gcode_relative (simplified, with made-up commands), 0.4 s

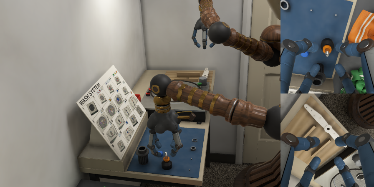R 462 -401 1108, 0 0 -100, 9 100 0, 55, tips 0 -37 179, 37 0 179, 0 38 179, -37 0 179. L 640 511 956, 0 0 -100, -76 65 0, 59, tips 0 39 179, 40 0 179, 0 -39 179, -40 0 179. Camera 507 1494 1679, 19 -88 -43, -98 -17 -10

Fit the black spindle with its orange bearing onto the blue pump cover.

T1 G91 G1 X0.3 Y0.2 Z-0.1 A0.0 B0.0 C0.0 S54.9
T2 G91 G1 X0.3 Y-0.1 Z-45.0 A0.0 B0.0 C0.0 S59.2
